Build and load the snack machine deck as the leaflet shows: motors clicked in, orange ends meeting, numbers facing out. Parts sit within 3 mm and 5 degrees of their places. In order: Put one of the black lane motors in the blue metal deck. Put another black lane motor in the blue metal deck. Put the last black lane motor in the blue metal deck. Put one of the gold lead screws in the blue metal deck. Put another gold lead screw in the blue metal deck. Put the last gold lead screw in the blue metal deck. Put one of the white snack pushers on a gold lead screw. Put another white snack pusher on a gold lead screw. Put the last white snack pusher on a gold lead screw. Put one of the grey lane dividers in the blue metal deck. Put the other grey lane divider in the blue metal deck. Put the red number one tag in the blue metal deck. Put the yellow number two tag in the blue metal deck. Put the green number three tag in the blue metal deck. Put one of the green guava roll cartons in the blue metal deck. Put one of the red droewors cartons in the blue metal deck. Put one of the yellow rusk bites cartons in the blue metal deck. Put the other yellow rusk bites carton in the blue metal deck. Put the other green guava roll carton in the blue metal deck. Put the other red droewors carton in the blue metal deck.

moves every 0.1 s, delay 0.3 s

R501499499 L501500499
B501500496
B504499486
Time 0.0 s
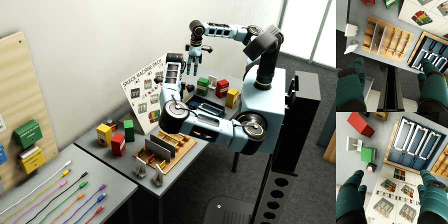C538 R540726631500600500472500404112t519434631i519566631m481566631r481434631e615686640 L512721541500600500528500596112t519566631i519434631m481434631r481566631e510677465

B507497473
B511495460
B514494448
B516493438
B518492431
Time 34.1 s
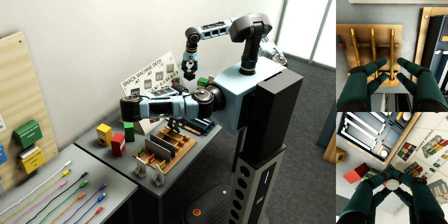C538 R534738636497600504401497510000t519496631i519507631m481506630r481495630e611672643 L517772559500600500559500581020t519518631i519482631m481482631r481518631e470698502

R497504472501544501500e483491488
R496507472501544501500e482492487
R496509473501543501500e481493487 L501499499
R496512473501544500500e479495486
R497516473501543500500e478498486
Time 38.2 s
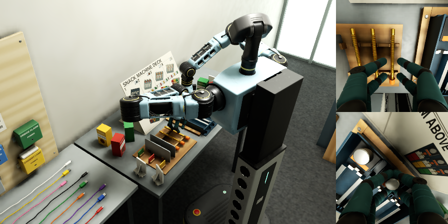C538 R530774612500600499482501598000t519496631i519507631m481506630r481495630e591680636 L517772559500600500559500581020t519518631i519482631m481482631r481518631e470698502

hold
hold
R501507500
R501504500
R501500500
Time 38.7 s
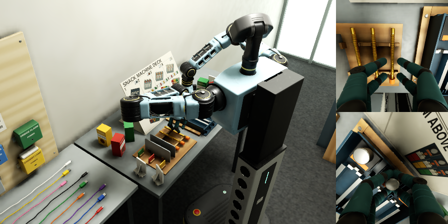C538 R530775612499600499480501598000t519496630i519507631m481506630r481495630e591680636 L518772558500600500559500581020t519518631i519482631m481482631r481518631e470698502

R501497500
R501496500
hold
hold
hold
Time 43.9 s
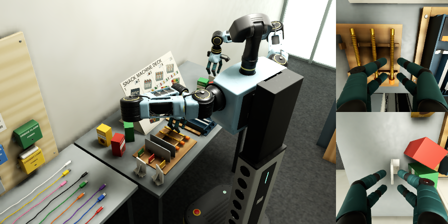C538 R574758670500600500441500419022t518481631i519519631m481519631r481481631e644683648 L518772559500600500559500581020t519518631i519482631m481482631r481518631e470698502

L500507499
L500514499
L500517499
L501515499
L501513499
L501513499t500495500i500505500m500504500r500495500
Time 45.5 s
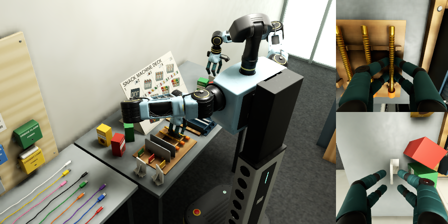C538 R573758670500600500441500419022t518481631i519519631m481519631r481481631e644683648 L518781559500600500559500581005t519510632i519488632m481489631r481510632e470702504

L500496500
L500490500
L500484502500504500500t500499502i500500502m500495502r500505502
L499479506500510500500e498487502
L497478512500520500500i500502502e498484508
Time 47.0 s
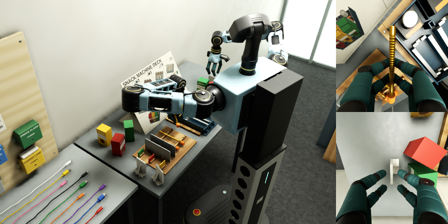C538 R573758670500600500441500419022t518481631i519519631m481519631r481481631e644683648 L515768573500600499599500510000t519504629i519495630m481495629r481504629e470694514

L509495512500544500500
L511495510500545500500
L513496508500545500500
L515497507501545499500
L516497505501544499500e506496516
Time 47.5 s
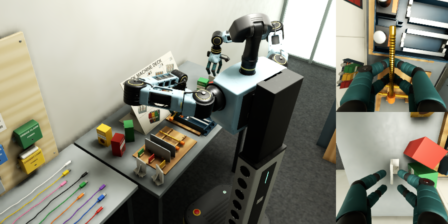C538 R573758670500600500441500419022t518481631i519519631m481519631r481481631e644683648 L517766580500600500585500447000t519504630i519495630m481495629r481504629e472692522

L518497504500544500500
L520498502500544500500
L522499500500544500500
L523499498500544499500
L525500496500544500500
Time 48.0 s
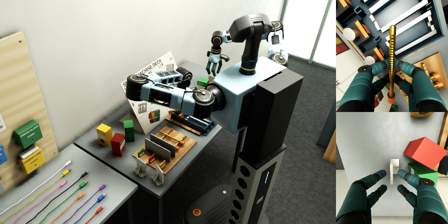C538 R573758670500600500441500419022t518481631i519519631m481519631r481481631e644683648 L524765583500600500533500406000t519504630i519495630m481495629r481504629e473691529

L526501495500543500500
L524505494500539500500
L520511494500531499500
L514518495500521499500
L508523496500511500500
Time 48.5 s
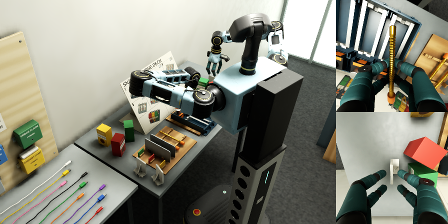C538 R574758670500600500441500419022t518481631i519519631m481519631r481481631e644683648 L534765583500600500468500405000t519504630i519495630m481495629r481504629e476691537

L503521498
hold
L500505499
hold
hold
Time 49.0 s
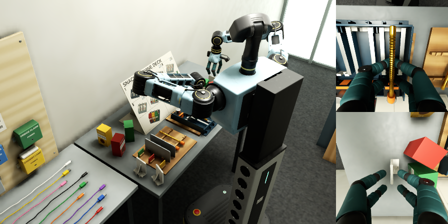C538 R574758670500600500441500419022t518481631i519519631m481519631r481481631e644683648 L540772582500600500441500419000t519504630i519495630m481495629r481504629e479694542

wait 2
L500506498
L501512497500499499500e501503502
L501514497e501505501
L500512498
L500507499
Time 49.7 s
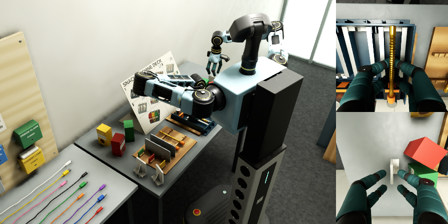C538 R574758670500600500441500419022t518481631i519519631m481519631r481481631e644683648 L540774582500600500441500419000t519504630i519495630m481495629r481504629e479695542

R500500499
hold
hold
hold
L500498499t500496498i500508496m500507497r500494497
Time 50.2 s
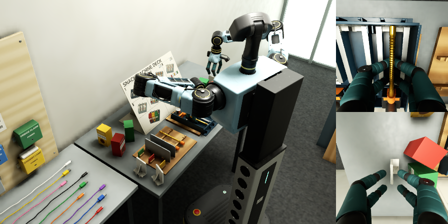C538 R574758670500600500441500419022t518481631i519519631m481519631r481481631e644683648 L540779581501600500442500419000t519504630i519495630m481495629r481504629e479697543

Lt500504500i500498499m500497500r500503500
L500497499t500510501i500491501m500491502r500510502
Lt500509501i500491501m500491502r500510502
L500497499
Lm500496501r500505501
Lm500497500r500502500
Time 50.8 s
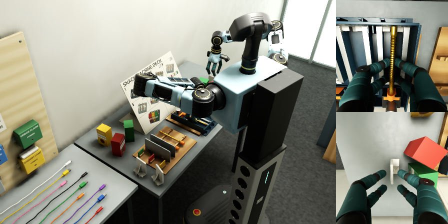C538 R573758670500600500441500419022t518481631i519519631m481519631r481481631e644683648 L540778581501600500442500419004t519511630i519490630m481490630r481510630e479697542

Lm500498500
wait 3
L500500498
hold
hold
L500495498r500501501
L499488498t500501500i500499500m500498500r500502501
L497479496m500499500
L494473493499500501500r500501500
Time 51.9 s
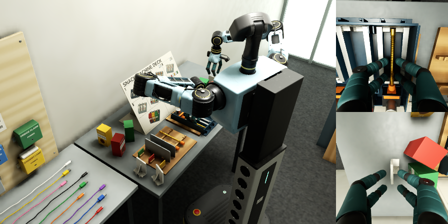C538 R574758670500600500441500419022t518481631i519519631m481519631r481481631e644683648 L540778581501600500442500419013t519515631i519485631m481485631r481515631e479697542

L485473483495500503500m500501500r500499500
L476476473492500506500
L467483463489500508500r500499500
L462490458488501509500
L461497456487501509500
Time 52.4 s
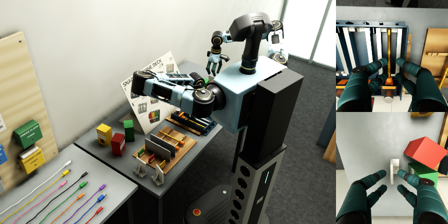C538 R574758670500600500441500419022t518481631i519519631m481519631r481481631e644683648 L538770579499600498442498419015t519516631i519485631m481484631r481516631e477692539

L462503458487501509500
L467509462488500509500
L472513468490500508500
L479516476493500506500e498504490
L486518483495500504500e499504496
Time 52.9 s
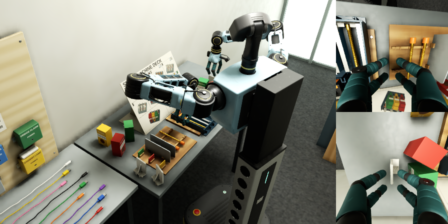C538 R573758670500600500441500419022t518481631i519519631m481519631r481481631e644683648 L522766562488598483442479421015t519516631i519484631m481485631r481515631e473688526

L492513490
L497507495
hold
hold
hold
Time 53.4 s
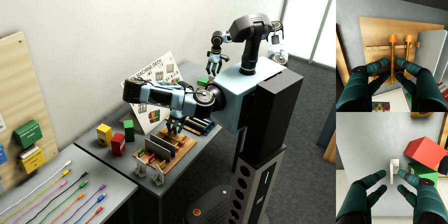C538 R573758670500600500441500419022t518481631i519519631m481519631r481481631e644683648 L513772553481594473444467424015t519516631i519484631m481485631r481515631e471690521

L498506497
L497512496
L496515495
L497515495
L498513495
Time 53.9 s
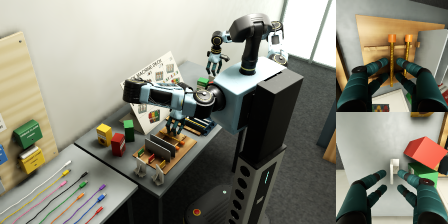C538 R573758670500600500441500419022t518481631i519519631m481519631r481481631e644683648 L513774552480594473445466424015t519516631i519484631m481485631r481515631e471690521

L498512495t500496500i500505500m500505500r500494500
L498510496
L498508497t500496500r500494500
L499505498t500496500i500505500m500500501r500499499
Lt499500500i500501500m500501500r500497499
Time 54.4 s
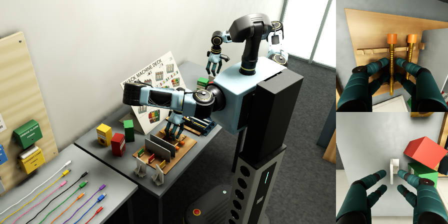C538 R573758670500600500441500419022t518481631i519519631m481519631r481481631e644683648 L511780550480594473445466424009t519513631i519487631m481487631r481512632e471694520

Lt500497498i500507497m500508497r500491496
Lt500493497i500512494m500514494r500486494
Lt500490495i500516492m500517492r500483492
Lt500491496i500514493
Lm500515493r500485493
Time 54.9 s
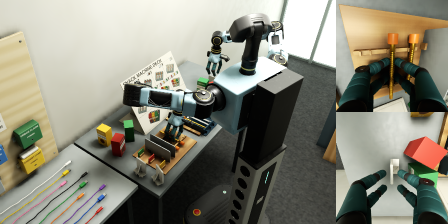C538 R573758670500600500441500419022t518481631i519519631m481519631r481481631e644683648 L511781550480594473445466424005t519511630i519490631m481489631r481510631e471694520

Li500509496r500488494
Lt500497499i500506497m500509495r500490495
L501498499t500498500i500504499m500507497r500492497
L501493499t500501503i500494503m500495502r500505502
L500486499t500504502i500496502m500498501r500502501
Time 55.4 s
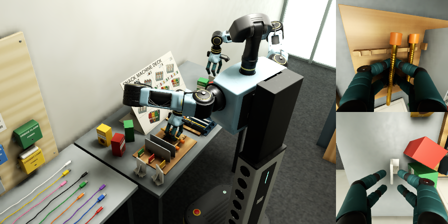C538 R573758670500600500441500419022t518481631i519519631m481519631r481481631e644683648 L511781550480594473445466424000t519506628i519496628m481494629r481505629e471694520

L500477499t500499499i500504499m500505498r500495498
L501470500500498500500t500496501i500498501m500503501r500497501
L507470508501487500500t500497501i500498501m500500501r500500501
L514474517502475499500t500499500i500503499m500502499r500497499
L519481525503464499500t500497497i500513494m500509495r500491495
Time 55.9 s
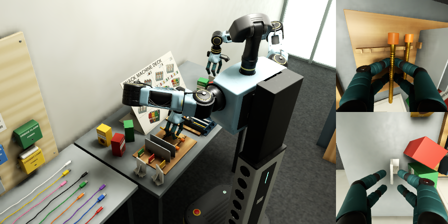C538 R573758670500600500441500419022t518481631i519519631m481519631r481481631e644683648 L511776550480594473445466424000t519508630i519493630m481492630r481506630e471692518

L522487528504459498500t500494495i500518491m500514492r500486492e503496516
L524491529505456499500i500514493
L524493529505455499500t500492496i500512494m500514493r500486493
L524495528505455500500t500492497m500513494
L524496528506455500500
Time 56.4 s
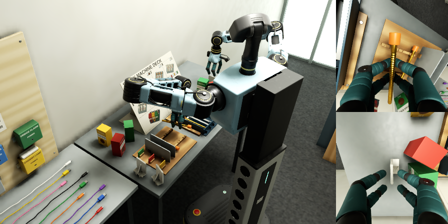C538 R573758670500600500441500419022t518481631i519519631m481519631r481481631e644683648 L518767558493595471481470406000t519506629i519497629m481494629r481504630e471689521

L524498528506456501500
L524498529505456502500t500504502i500495503m500501502r500501502
L525499529505455502500i500495502e507498519
L525499529505455503500t500501501i500498501m500499500r500501500
L525500528505455503500t500495498i500507497m500506496r500492496
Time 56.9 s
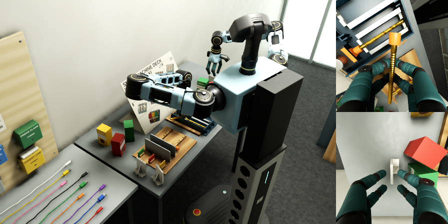C538 R573758670500600500441500419022t518481631i519519631m481519631r481481631e644683648 L528765571509597479544477413000t519506630i519496629m481494630r481504630e473690528

L525500528504455504500t500491496i500514494m500513493r500486493
L525501528503455504500t500490495i500516492m500515492r500484491
L525502529503456505500
L525503529502456505500t500492496m500514493
L526503529502455505500e525497534
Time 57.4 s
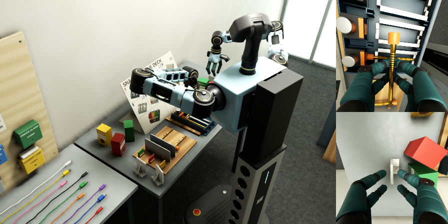C538 R573758670500600500441500419022t518481631i519519631m481519631r481481631e644683648 L539765584513599493590485458000t519506630i519496630m481494630r481504630e477689537

L526504529501455505500r500486493e527498534
L525505529500455505500e529500533
L524506528500457504500e532501532
L524508527499458504500e533504530
L522509524499462504500
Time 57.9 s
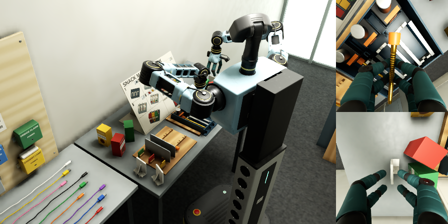C538 R574758670500600500441500419022t518481631i519519631m481519631r481481631e644683648 L550766597507600501597493522000t519505629i519496630m481494630r481503630e486688552

L519511521499466503500
L515513517499473502500
L510515512500480502500
L506511507500488501500
hold
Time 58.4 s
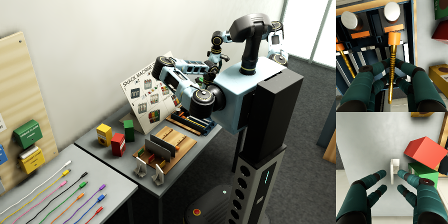C538 R574758670500600500441500419022t518481631i519519631m481519631r481481631e644683648 L559770609501600500570499572000t519505629i519496630m481494630r481503630e500690564

hold
hold
L500500498501497500500
L501501499501495500500
L501507499501495500500
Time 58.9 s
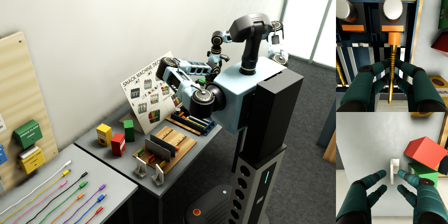C538 R573758670500600500441500419022t518481631i519519631m481519631r481481631e644683648 L561774611500600499559500581000t519505629i519496630m481494630r481503630e505693567

L501512499
L500514498
L500512498
hold
hold
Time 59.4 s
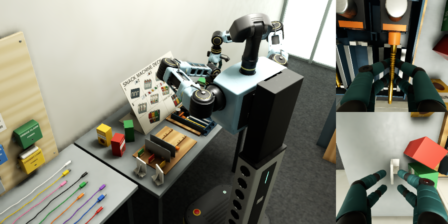C538 R574758670500600500441500419022t518481631i519519631m481519631r481481631e644683648 L562777612500600500554500584000t519505629i519496630m481494630r481503630e505694567

L500500499
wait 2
Lt500498499i500504498m500506497r500496497
Lt500503501i500497501m500498501r500504501
L500498499t500509501i500489501m500491501r500511501
L500497499t500508501
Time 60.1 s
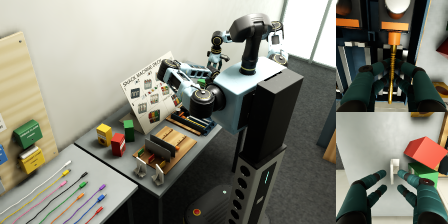C538 R574758670500600500441500419022t518481631i519519631m481519631r481481631e644683648 L562779611500600500554500584000t519505629i519496630m481494630r481504630e505695568

Li500492500
L500497499t500504501i500495501r500507501
Li500495501r500507501
Li500495501
Li500495501r500507500
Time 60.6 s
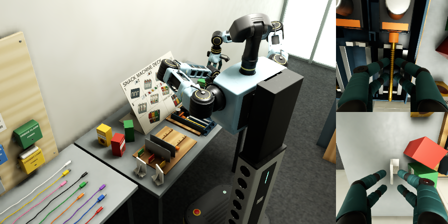C538 R573758670500600500441500419022t518481631i519519631m481519631r481481631e644683648 L562778611500600501554499584010t519514631i519487630m481486631r481511631e505695568

Lt500502500r500507501
hold
Li500495502r500507502
L500497499
L500490499
L497482496499500501500i500495501m500499500r500508502
L493475490t500499500i500498500
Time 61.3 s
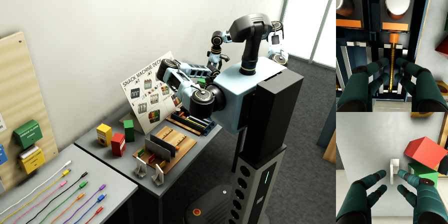C538 R573758670500600500441500419022t518481631i519519631m481519631r481481631e644683648 L562778611500600501555499584014t519516631i519486630m481485631r481513630e505695567

L484474479497500502500i500502499r500499500
L473477466496500503500r500496499
L464482455494501504500r500495499
L458488448493501504500i500502500
L456492445492501505500
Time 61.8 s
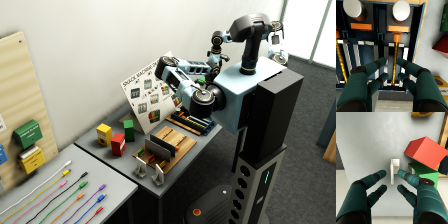C538 R574758670500600500441500419022t518481631i519519631m481519631r481481631e644683648 L559771609499600500555501584018t519516631i519482632m481484631r481521632e502690565

L456495444492501505500
L456497443492501505500
L455498443492502505500e472490457
L455500443491502505500e474492455
L455502443491501505500e477492452
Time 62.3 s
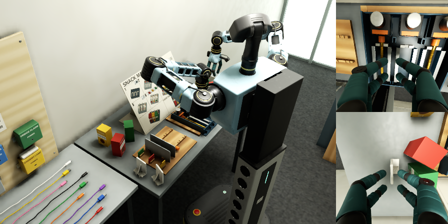C538 R573758670500600500441500419022t518481631i519519631m481519631r481481631e644683648 L542765588493599491555511583015t519515631i519484631m481484631r481516631e487684552

L456504443492501505500
L457506445492501505500
L460507449493501505500
L465509454493501505500e487512451
L471512462494501504500e491520458
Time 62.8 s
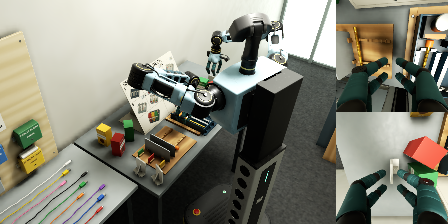C538 R573758670500600500441500419022t518481631i519519631m481519631r481481631e644683648 L523766564487597481556523580015t519515631i519484631m481484631r481516631e476680531

L478516470495501503500e494526467
L485515480e497521478
L493509489498500502500e498512490
hold
hold
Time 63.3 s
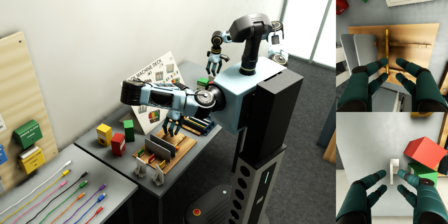C538 R573758670500600500441500419022t518481631i519519631m481519631r481481631e644683648 L508770546481595474556532577015t519515631i519484631m481484631r481516631e470686510

hold
hold
L499507497e499508497
L498513495e499515494
L497516494e499518492
